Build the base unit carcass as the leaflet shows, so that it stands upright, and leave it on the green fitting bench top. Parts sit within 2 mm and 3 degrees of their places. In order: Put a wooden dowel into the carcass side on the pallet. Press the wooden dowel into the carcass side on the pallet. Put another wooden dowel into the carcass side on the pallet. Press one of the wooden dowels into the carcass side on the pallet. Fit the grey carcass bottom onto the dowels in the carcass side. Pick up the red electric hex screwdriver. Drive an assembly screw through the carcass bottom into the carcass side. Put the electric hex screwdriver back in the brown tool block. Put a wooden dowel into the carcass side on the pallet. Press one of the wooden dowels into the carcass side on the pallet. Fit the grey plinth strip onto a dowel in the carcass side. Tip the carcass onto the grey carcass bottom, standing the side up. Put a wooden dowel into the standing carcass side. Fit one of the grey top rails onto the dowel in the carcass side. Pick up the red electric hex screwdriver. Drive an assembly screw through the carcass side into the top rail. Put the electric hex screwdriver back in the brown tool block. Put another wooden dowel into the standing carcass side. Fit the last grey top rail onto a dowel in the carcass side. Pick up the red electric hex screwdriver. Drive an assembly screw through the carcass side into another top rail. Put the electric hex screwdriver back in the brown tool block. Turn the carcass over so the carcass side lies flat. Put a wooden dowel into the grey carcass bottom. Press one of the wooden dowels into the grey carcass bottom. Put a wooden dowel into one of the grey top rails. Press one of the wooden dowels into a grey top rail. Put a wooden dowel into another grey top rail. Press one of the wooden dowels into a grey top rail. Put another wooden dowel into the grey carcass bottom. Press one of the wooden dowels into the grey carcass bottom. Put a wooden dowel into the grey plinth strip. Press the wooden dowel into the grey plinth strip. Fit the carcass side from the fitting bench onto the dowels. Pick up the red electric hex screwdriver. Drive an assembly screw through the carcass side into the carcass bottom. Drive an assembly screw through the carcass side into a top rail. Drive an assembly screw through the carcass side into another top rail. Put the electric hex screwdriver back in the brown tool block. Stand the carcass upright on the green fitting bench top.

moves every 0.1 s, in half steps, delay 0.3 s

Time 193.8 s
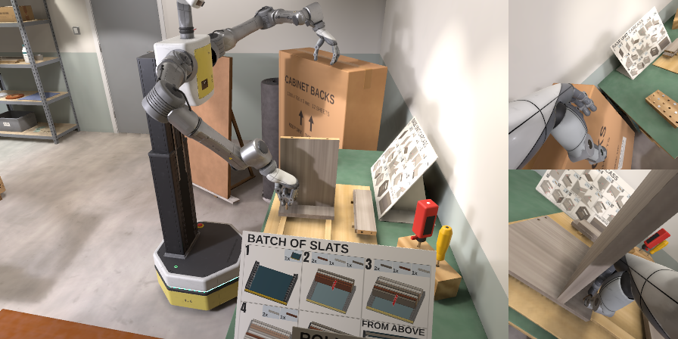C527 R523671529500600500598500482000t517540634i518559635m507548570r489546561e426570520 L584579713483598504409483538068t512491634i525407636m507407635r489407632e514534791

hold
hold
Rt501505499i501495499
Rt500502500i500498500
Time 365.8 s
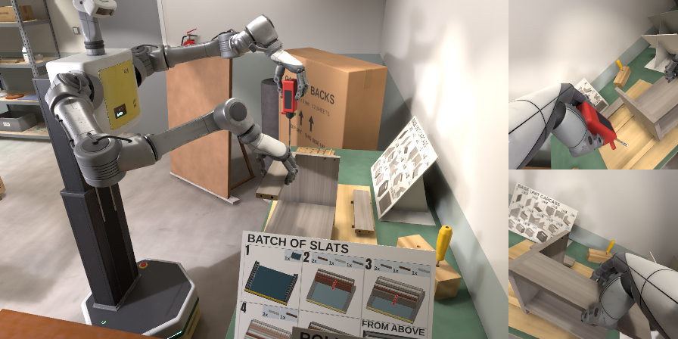C527 R511618484505598520596501472053t513517634i525586635m507586635r489586631e402584446 L527577550500600501408499539035t514475634i525424636m506423635r489434630e472547642

Rt506554478 L519506563463498513500t502450476r500501500
Rt506554478 L522510571455498517500t502450476r500502500
Rt506554478 L521516573452498518500t502450476
Rt506554478 L520524570453498516500t502450476r500498501
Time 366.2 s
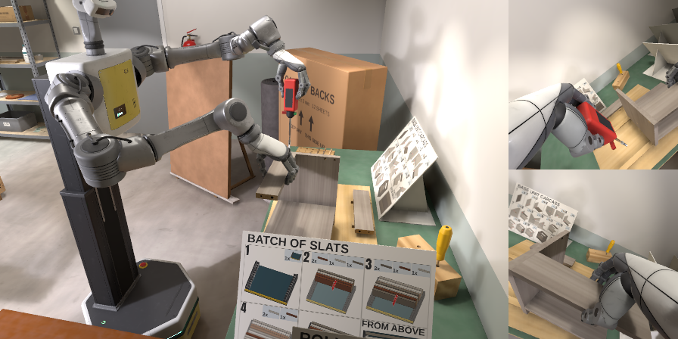C527 R511618484505598520596501472053t513517634i525586635m507586635r489587631e402584446 L529578557493598483407501538035t514475634i525424636m506423635r488434630e472554655

Rt506554478 L518532565453498516500t502450476r500495501e473568575
Rt506554478 L517540560452498518500t502450476e471568564
Rt506554478 L514546557452498518500t502450476r500499500
Rt506554478 L512552552452496518500t502450476r500507498
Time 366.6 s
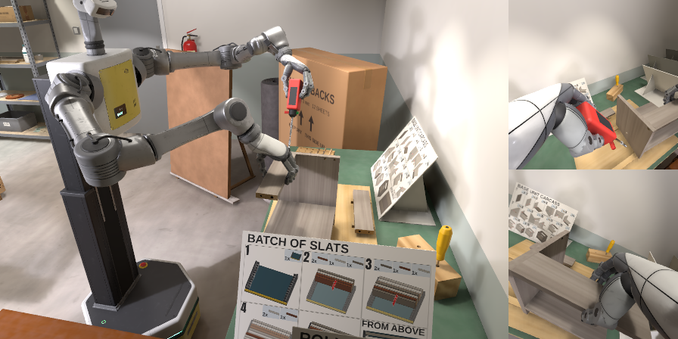C527 R511618484505598520596501472053t513517634i525586635m507586635r489587631e402584446 L534583570482585450407502536035t514475634i525424636m506423635r488433631e467568674

Rt506554478 L511558545452496518500t502450476
Rt506554478 L507564537452498518500t502450476r500503499
Rt506554478 L504568529453498516500t502450476r500494502
Rt505554478 L501572524453496516500t502450476
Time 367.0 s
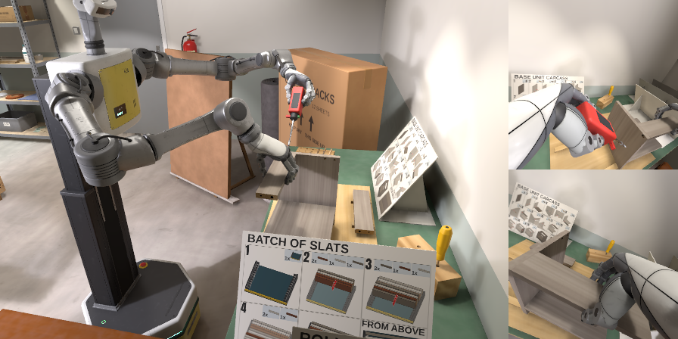C527 R511618484505598520596501472053t513517634i525586635m507586635r489587631e402584446 L537594580474558423406502534035t514475634i525424636m506423635r488436629e459585685

Rt505554478 L498574516454496519500t502450476r500496501
Rt505554478 L495578509454498519500t502450476r500502499
Rt505554478 L493576502456498515500t502450476r500505499
Rt505554478 L491568495460498515500t502450476r501505498
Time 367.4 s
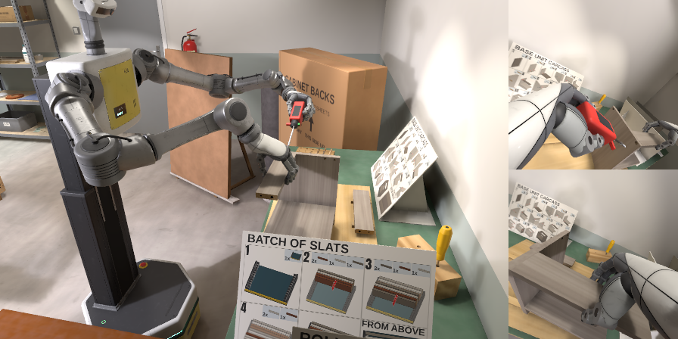C527 R511618484505598520596501472053t513517634i525586635m507586635r489586631e402584446 L538609585470524408405501531035t514475634i525424636m506423635r488431631e451607683

Rt505554478 L490544481472498511500t502450476r501500500
Rt505554478 L489520474485500505500t502450476r500495501
Rt505554478 L491504484t502450476r500497501
Rt505554478 Lt502450476r500501500
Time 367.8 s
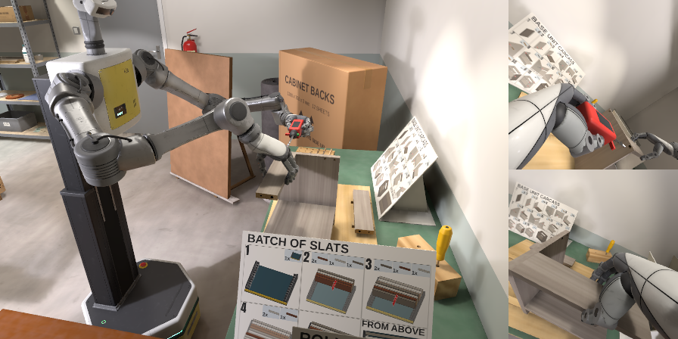C527 R511618484505598520596501472053t513517634i525586635m507586635r489586631e402584446 L537622583471494405404500529035t514475634i525424636m506423635r489435630e444625671

Rt505554478 Lt502450477r500506498
Rt505554478 Lt501450477r500503499
Rt505554478 Lt501450476r500498500
Rt505554478 Lt501450476r500495502
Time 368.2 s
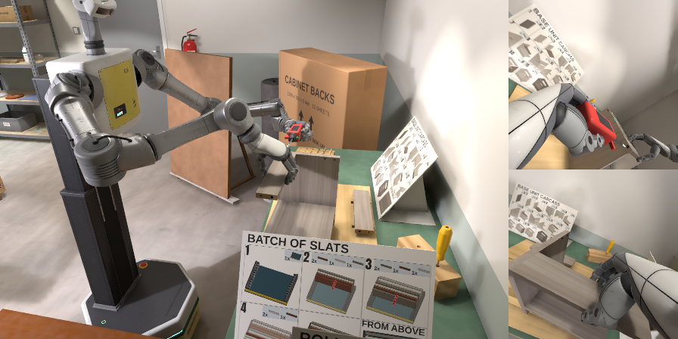C527 R511618484505598520596501472053t513517634i525586635m507586635r489586631e402584446 L536623581471492405404500529035t514475634i525424636m506423635r489434630e444626669

Rt505554478 L496496500t501450476r500498501
Rt505554478 L496494500t501450477r500503499
Rt505554478 Lt501450477r500503499
Rt505554478 Lt501450477r500501500
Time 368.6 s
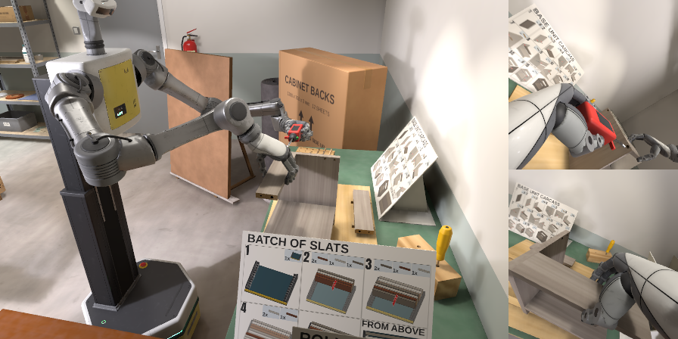C527 R511618484505598520596501472053t513517634i525586635m507586635r489586631e402584446 L536623580471492405404500530035t514475634i525424636m506423635r489432631e444626669

Rt505554478 Lt501450476r500498501
Rt505554478 Lt501450476r500497501
Rt505554478 L495490496t501450476
Rt505554478 L494482487t501450477r500499500
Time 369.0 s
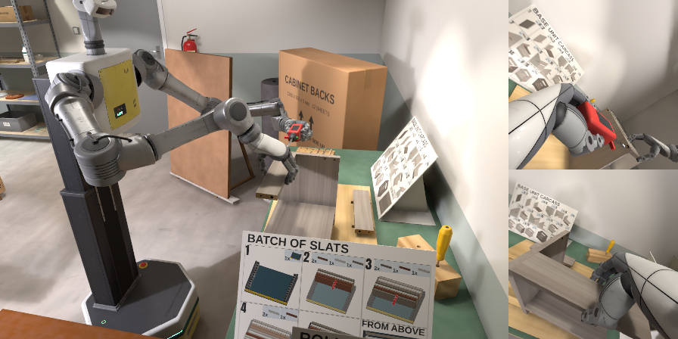C527 R511618484505598520596501472053t513517634i525586635m507586635r489586631e402584446 L536623580471492405404500530035t514475634i525424636m506423635r489434630e444626669

Rt505554478 L493480484t501450477r500502499
Rt505554478 L491488486t501450477m500519493r500503499e508494497
Rt504554478 L492496488t501450477r500503499
Rt504554478 L495496492t501450476r500500501
Rt504554478 L495494492t501450476r500497501
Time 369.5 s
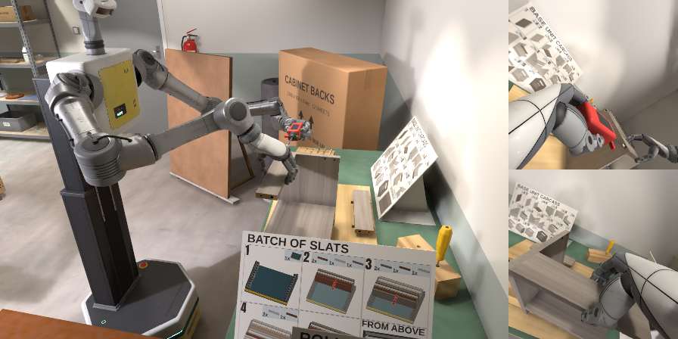C527 R511618484505598520596501472053t513517634i525586635m507586635r489586631e402584446 L535620578470492405404500530035t514475634i525424636m506423635r489433630e445625669

Rt504554478r500492499 L494496493t501450476r500495501
Rt504554478 L495496496t501450477
Rt504554478 L494496498t501450477r500502499
Rt504554478 L496496499t501450477r500507498
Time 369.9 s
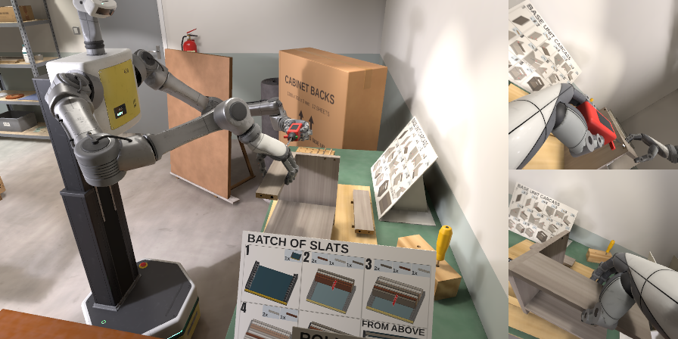C527 R511618484505598520596501472053t513517634i525586635m507586635r489586631e402584446 L534620575471492405404500530035t514475634i525424636m508423635r489433631e445625669

Rt504554478 Lt501450476
Rt504554478 Lt501450476r500501500
Rt504554478 Lt501450476r500494502
Rt504554478 Lt501450477
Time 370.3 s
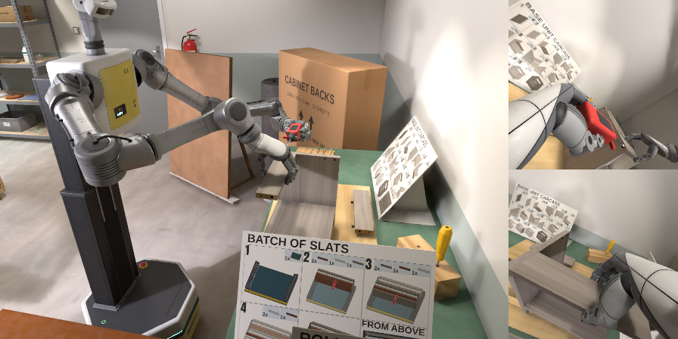C527 R511618484505598520596501472053t513517634i525586635m507586635r489586631e402584446 L534621574471492405404500530035t514475634i525424636m508423635r489435630e445625669

Rt504554478 L496496500t501450476m498520492
Rt504554478 L494496498t501450476r500503499
Rt504554478 L494494498t501450476r500505498
Rt504554478 L496492499503500499500t501450477r500504499
